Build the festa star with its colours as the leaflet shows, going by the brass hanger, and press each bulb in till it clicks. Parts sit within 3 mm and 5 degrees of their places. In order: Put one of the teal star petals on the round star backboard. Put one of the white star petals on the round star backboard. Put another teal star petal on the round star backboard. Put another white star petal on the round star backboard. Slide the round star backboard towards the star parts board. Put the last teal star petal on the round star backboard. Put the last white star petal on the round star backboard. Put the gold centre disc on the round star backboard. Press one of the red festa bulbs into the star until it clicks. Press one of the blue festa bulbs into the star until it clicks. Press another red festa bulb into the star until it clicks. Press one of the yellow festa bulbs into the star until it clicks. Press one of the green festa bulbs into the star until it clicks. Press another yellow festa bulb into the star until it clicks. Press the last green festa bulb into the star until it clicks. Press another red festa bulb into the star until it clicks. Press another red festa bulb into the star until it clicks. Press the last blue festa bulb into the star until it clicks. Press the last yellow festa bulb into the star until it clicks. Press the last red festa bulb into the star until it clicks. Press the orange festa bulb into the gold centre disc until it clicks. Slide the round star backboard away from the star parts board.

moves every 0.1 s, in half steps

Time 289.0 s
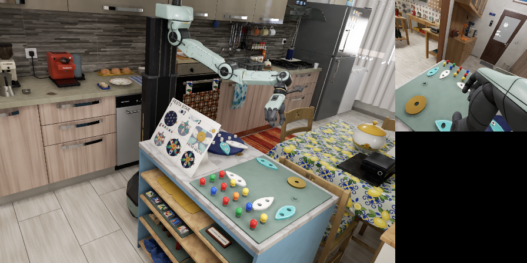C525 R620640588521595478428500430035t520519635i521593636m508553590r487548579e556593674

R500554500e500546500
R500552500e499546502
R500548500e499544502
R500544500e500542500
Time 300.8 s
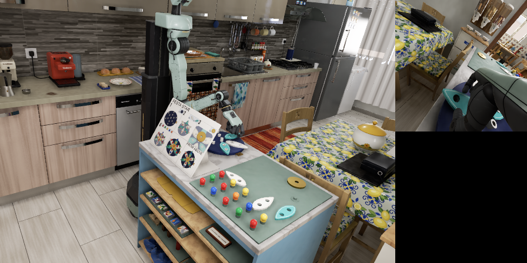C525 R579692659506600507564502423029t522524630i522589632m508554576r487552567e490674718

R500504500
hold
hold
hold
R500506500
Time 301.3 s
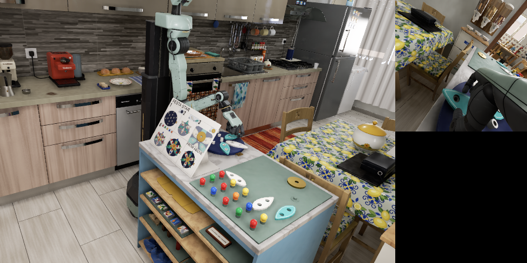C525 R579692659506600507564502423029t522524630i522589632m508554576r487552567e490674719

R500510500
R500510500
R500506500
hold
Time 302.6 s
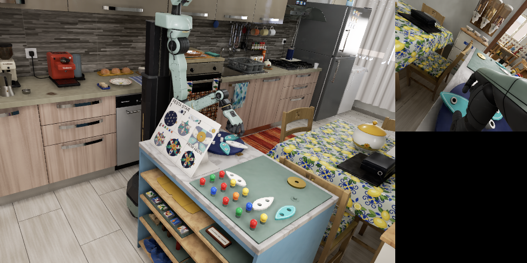C525 R579689659506600507564501423034t520521635i521593635m508554581r487551572e491674718

R497452478501510498500m500500507r500499506
R495450458501518498500t500499500m500499506r500499506
R494448439501524498500m500499505r500498505
R493448425501530498500r500499503
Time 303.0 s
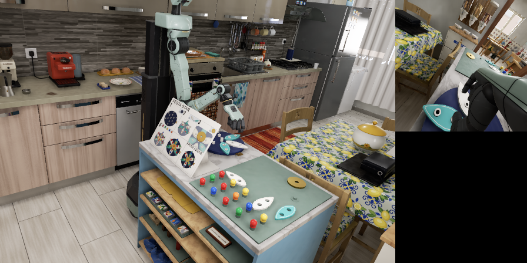C525 R578677648509599507551501414034t520519635i521593636m508553589r487549579e498672712

R492452420500534500500
R490454419500536500500m500500501
R490456419500536497500
R490460419500536497500
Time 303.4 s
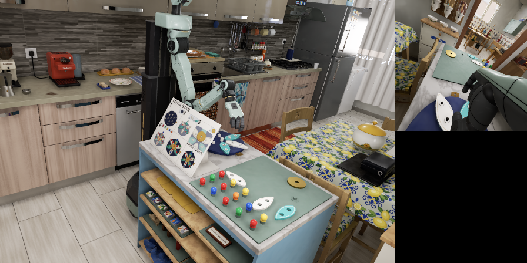C525 R576667629513599505526501403034t520519635i521593636m508553590r487549579e507667700

R490464419498536499500
R490464419498536499500
R490464419498536499500
R492466420498536499500
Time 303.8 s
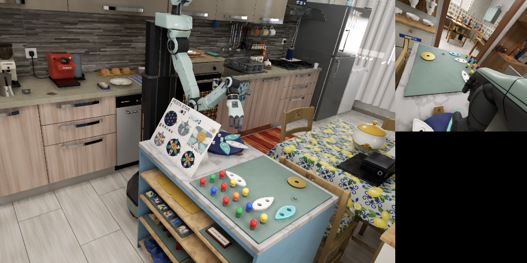C525 R574659611515599501498502400034t520519635i521593636m508553590r487549579e515659689

R492466420498536499500
R493466418497536498500
R492468417497536498500
R490468419497534500500
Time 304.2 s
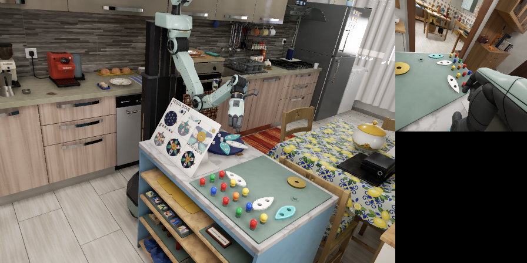C525 R572652592516599497471502404034t520519635i521593636m508553590r487549579e522649677

R492468420497534500500
R492470420497536498500
R492470420497536498500
R492470420496534499500
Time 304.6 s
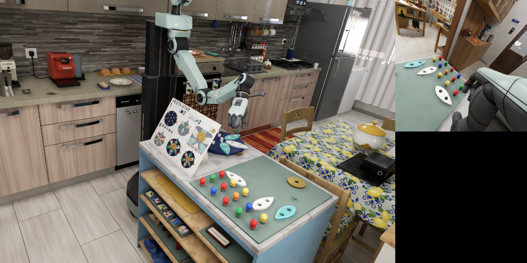C525 R570645574515598491446501416034t520519635i521593636m508553590r487549579e527636665

R493470421496534499500
R494472427497532498500
R494476434496528499500
R495480442496526499500
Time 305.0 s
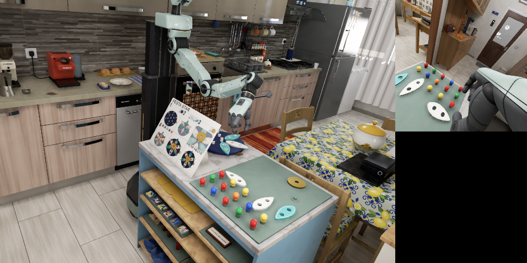C525 R568639558513598486427500431034t520519635i521593636m508553590r487549579e531618655

R498482450497522498500
R499484456498518499500
R499488466497514500500
R497492478497510500500
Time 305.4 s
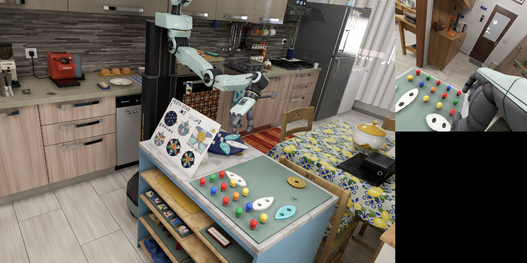C525 R567636549512598484419500442034t520519635i521593636m508553590r487549579e534600648

R499496489498506499500
R501498496
hold
hold
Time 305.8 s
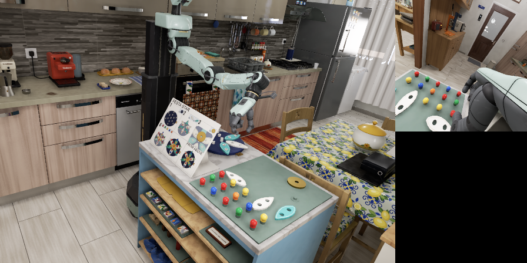C525 R567635548512598483418500443034t520519635i521593636m508553590r487549579e534596647

hold
hold
R500504500
R500514500e500510500
R500524500e500524500
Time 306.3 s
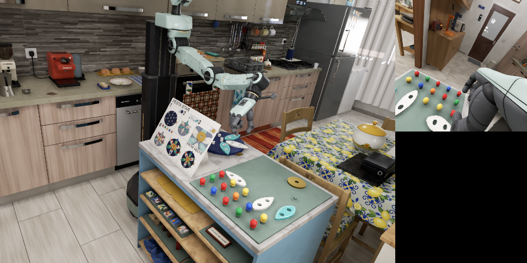C525 R567637548512598483418500443034t520519635i521593636m508553590r487549579e534597647

R500534500e500534500
R501540498e500536500
R500544500e500540500
R500540500e500540500
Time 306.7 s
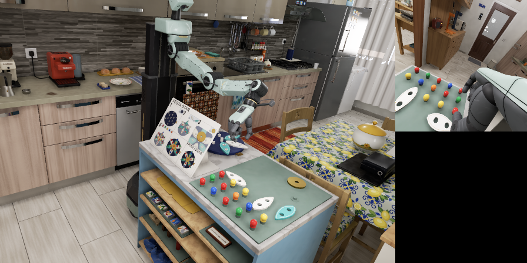C525 R567646548512598483418500443034t520519635i521593636m508553590r487549579e534606647

R500538500e500540500
R500538500e500540500
R500540500e500540500
R500540500e500540500
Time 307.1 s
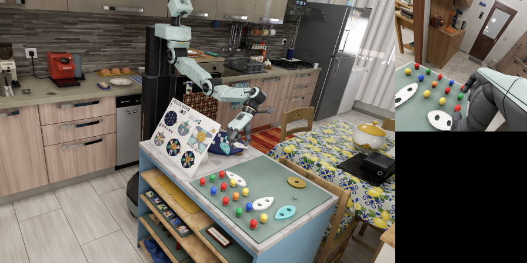C525 R567655548512598483418500443034t520519635i521593636m508553590r487549579e534615647

R500538500e500540500
R500540500e500540500
R500542500e500540500
R500540500e500540500
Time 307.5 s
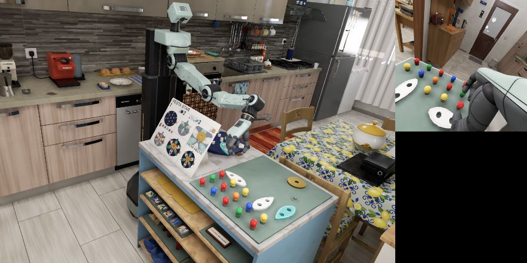C525 R567664548512598483418500443034t520519635i521593636m508553590r487549579e534624647

R500540500e500540500
R500536500e500538500
R500538500e500538500
R500540500e500540500
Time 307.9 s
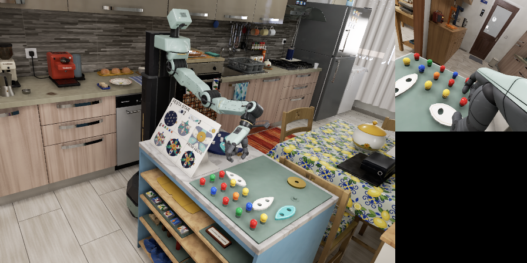C525 R567673548512598483418500443034t520519635i521593636m508553590r487549579e534632647

R502540501e500540500
R502538501e500540500
R500538500e500540500
R499538502e500540500
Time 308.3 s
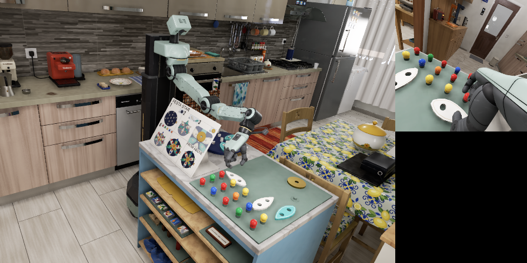C525 R568682548512598483418500443034t520519635i521593636m508553590r487549579e534642647

R499534502e500536500
R500532500e500532500
R500534500e500532500
R500532500e500532500
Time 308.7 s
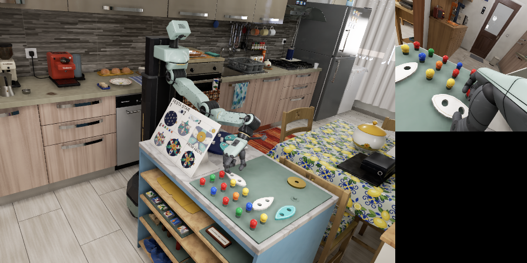C525 R567690548512598483418500443034t520519635i521593636m508553590r487549579e534649647

R500524500e501530498
R500514500e501522498
R500506500e501510498
hold
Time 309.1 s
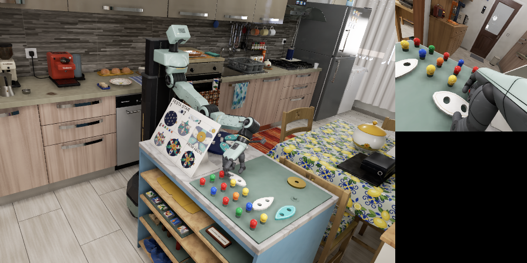C525 R568693548512598483418500443034t520519635i521593636m508553590r487549579e534654647

hold
hold
hold
R503510500
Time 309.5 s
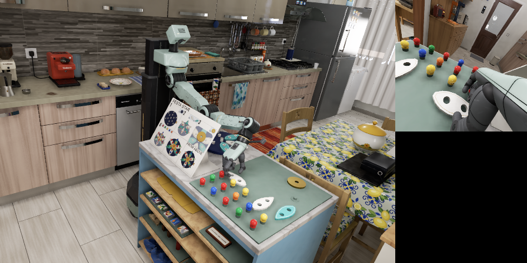C525 R568694548512598483418500443034t520519635i521593636m508553590r487549579e534654647

R504520501500502500500
R503522500
R501520498
R500514500
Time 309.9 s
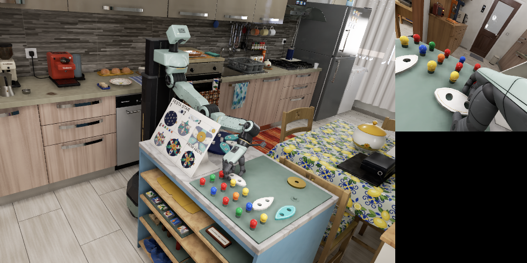C525 R568698548512598483417500444034t520519635i521593636m508553590r487549579e534654647

R500508500
R500506500
hold
Rt500499500
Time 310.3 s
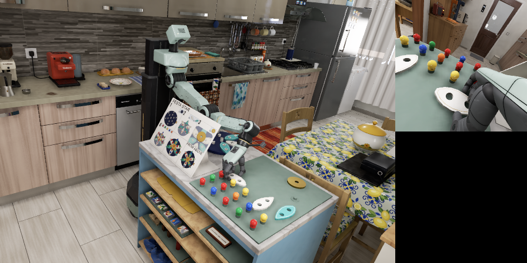C525 R568698548512598483417500444034t520520634i521593636m508553590r487549579e534654647

hold
Rt501501497i500499497
Rt502505495i501496495
Ri501496495
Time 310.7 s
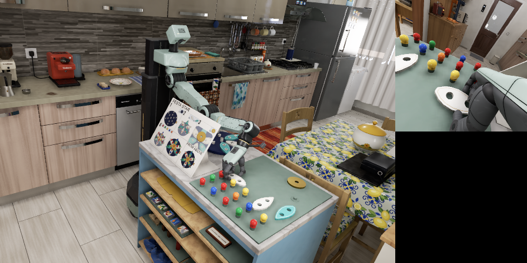C525 R568699548512598483417500444031t522522631i522591632m508553590r487549579e534654647

Rt500500501i500500501
Rt499501502i500497501m500500499r500500499
Rm500500496r500500497
Rt500503500i501496499r500500496
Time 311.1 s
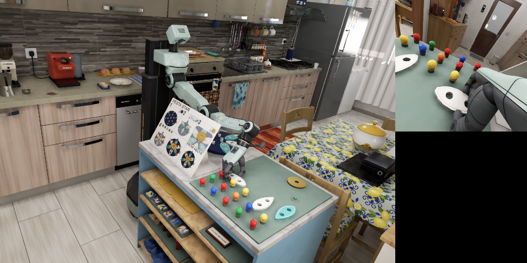C525 R568699548512598483417500444030t521522632i521590633m508553587r487549577e534654647

R500494500t500503499m500500496
R500486500m500500497r500501498
R500478500i500498499
R500476500t501503499i500498499r500501498
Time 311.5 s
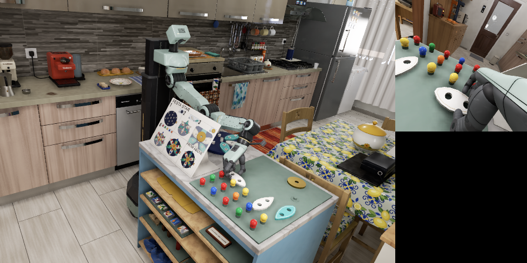C525 R568695548512598483417500444028t521524632i522588632m508553584r487550575e534653647

R500484500m500500498
Rt500504499i500497499r500500498
Ri500496498m500500497r500500498
Rt500505498i501495498r500501498
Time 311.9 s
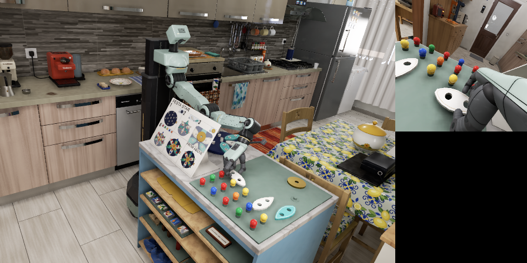C525 R568694548512598483417500444028t521524631i522588631m508553581r487550572e535652647

R500498500t501506498m500501497r500501498
R500494500t501507498i501494498r500501498
R500486500i501493498m500501498r500500498e500486500
R500474500t501508498m500500498r500500498e500474500
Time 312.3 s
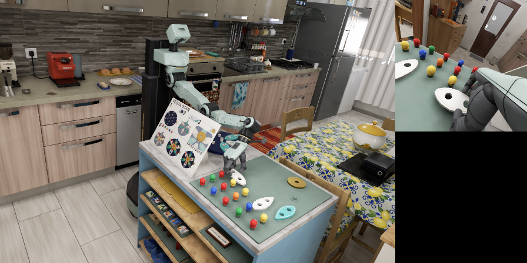C525 R568692547512598483417500444028t522524631i522588631m508554578r487551570e535651647

R499466502m500500498r500501498e500466500
R499460502e500460500
R500452500e500454500
R500444500e501450498
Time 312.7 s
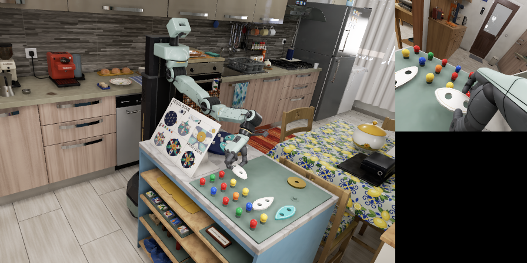C525 R568682548512598483417500444028t522524631i522588631m508554577r487552568e535642647

R500446500e501452498
R500458500e500458500
R499464502e500462500
R500458500e500458500
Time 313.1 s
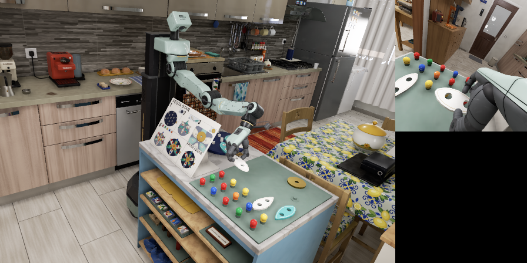C525 R568672548512598483417500444028t522524631i522588631m508554577r487552568e535632647

R500458500e500458500
R499458502e500458500
R500458500e500458500
R500460500e500458500
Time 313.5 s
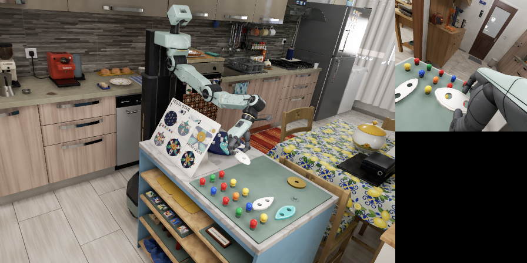C525 R568662548512598483417500444028t522524631i522588631m508554577r487552568e535623647

R500456500e500458500
R500458500e500458500
R500458500e500458500
R500462500e500460500
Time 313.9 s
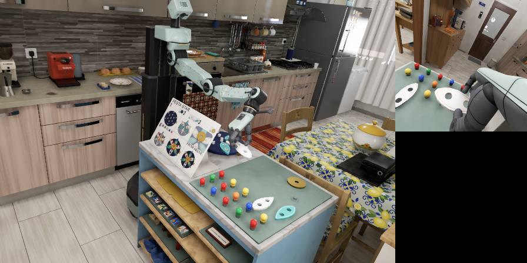C525 R568653548512598483417500444028t522524631i522588631m508554577r487552568e535613647

R500460500e500460500
R500458500e500460500
R499462502e502462501
R500462503e502460501
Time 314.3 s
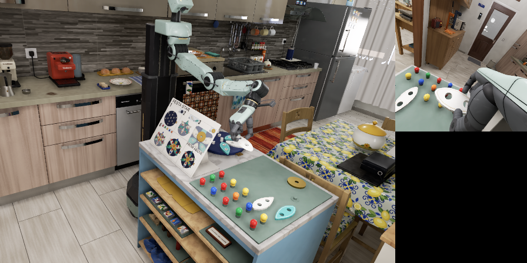C525 R568644548512598483417500444028t522524631i522588631m508554577r487552568e535604647

R502458501e500458500
R500462500t501509495i501492497m500500499r500500499e500458500
R500470500e500464500
R500482500e500476500
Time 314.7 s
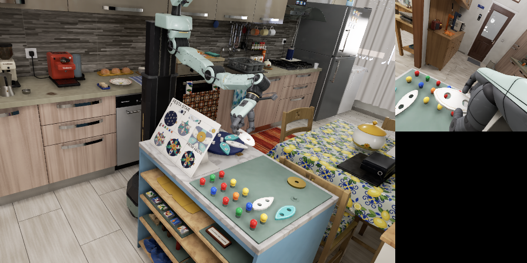C525 R568636548512598483417500444028t523525629i522589631m508554576r487552567e535595647

R500492500
hold
hold
hold
hold
